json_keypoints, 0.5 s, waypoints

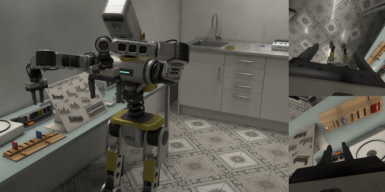R 181 -508 1010, 0 0 -100, 97 -23 0, 32. L 449 126 1216, 0 0 -100, 0 -100 0, 110. Base. Camera 1479 832 1639, -84 -44 -32, -46 89 0
{"right": {"points": [180.2, -507.7, 1130.2, 155.3, -502.2, 1010.1, 206.0, -514.3, 1010.3]}, "left": {"points": [448.5, 126.1, 1335.6, 448.6, 61.1, 1215.6, 448.5, 191.1, 1215.6]}, "base": [0.0, 0.0, 0.000]}

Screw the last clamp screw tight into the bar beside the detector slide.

{"right": {"points": [176.9, -457.0, 1094.5, 157.0, -473.4, 974.4, 198.1, -441.2, 974.6]}, "left": {"points": [448.4, 126.0, 1335.6, 448.6, 61.0, 1215.6, 448.4, 191.0, 1215.6]}, "base": [0.1, 0.0, 0.000]}
